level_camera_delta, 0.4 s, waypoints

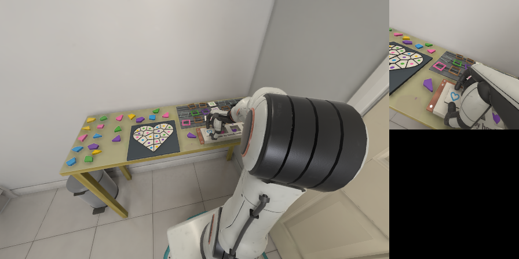R 81 576 571, -31 95 -6, -21 -1 98, 24, tips 24 35 155, 24 98 156, 9 63 97, -14 58 86, -31 57 78. Base. Camera 603, 0 69 72, 100 0 0

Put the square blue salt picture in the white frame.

R500500500500500500502t500499500i500501500m500500500r500500500l501500501
